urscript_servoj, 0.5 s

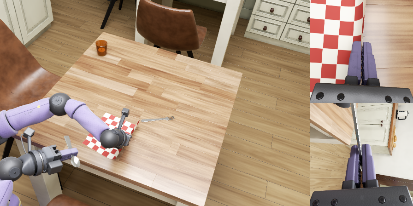R joints 117 16 -60 97 -107 59 -55, 435 121 258, 51 79 -34, 24 24 94, 3. L joints -50 136 54 71 -111 91 106, 493 393 47, 8 70 -71, 99 -11 0, 2. Torso joints 127. Camera 792 -330 1056, -19 67 -72, 93 35 8
servoj([2.0352, 0.2810, -1.0389, 1.6935, -1.8739, 1.0286, -0.9523]) # right
rq_move(245) # right
servoj([-0.8707, 2.3695, 0.9435, 1.2316, -1.9341, 1.5958, 1.8438]) # left
rq_move(249) # left
set_torso([0.127])

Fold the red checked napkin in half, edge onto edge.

servoj([2.0360, 0.2808, -1.0389, 1.6947, -1.8745, 1.0292, -0.9509]) # right
rq_move(253) # right
servoj([-0.7297, 2.2443, 0.9147, 1.4471, -1.9482, 1.6884, 1.8742]) # left
rq_move(255) # left
